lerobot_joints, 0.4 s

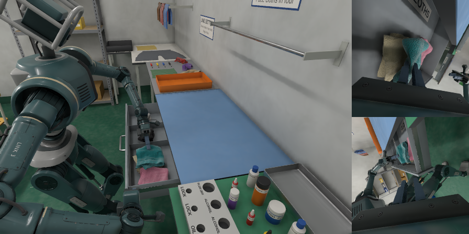R joints -43 74 15 94 140 -76 -22, 284 -368 860, 5 88 -47, -5 -47 -88, 19. L joints 60 40 -107 102 85 -16 55, 366 12 753, 7 -74 -66, 6 -66 75, 10. Torso joints 397. Base. Camera 327 -861 1472, 18 83 -52, 98 -22 0
{"right_j1.pos": -42.7, "right_j2.pos": 74.2, "right_j3.pos": 15.1, "right_j4.pos": 93.7, "right_j5.pos": 140.4, "right_j6.pos": -75.6, "right_j7.pos": -22.1, "right_grip.pos": 17, "left_j1.pos": 59.6, "left_j2.pos": 39.8, "left_j3.pos": -106.5, "left_j4.pos": 101.6, "left_j5.pos": 85.0, "left_j6.pos": -16.2, "left_j7.pos": 55.1, "left_grip.pos": 9, "t1.pos": 397.1, "forward.pos": 0.0, "left.pos": 0.0, "turn_left.pos": 0.0}

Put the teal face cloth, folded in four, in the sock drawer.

{"right_j1.pos": -42.7, "right_j2.pos": 74.2, "right_j3.pos": 15.0, "right_j4.pos": 93.7, "right_j5.pos": 140.4, "right_j6.pos": -75.6, "right_j7.pos": -22.1, "right_grip.pos": 17, "left_j1.pos": 58.6, "left_j2.pos": 42.6, "left_j3.pos": -106.5, "left_j4.pos": 101.6, "left_j5.pos": 88.5, "left_j6.pos": -15.9, "left_j7.pos": 50.4, "left_grip.pos": 7, "t1.pos": 397.2, "forward.pos": 0.0, "left.pos": 0.0, "turn_left.pos": 0.0}
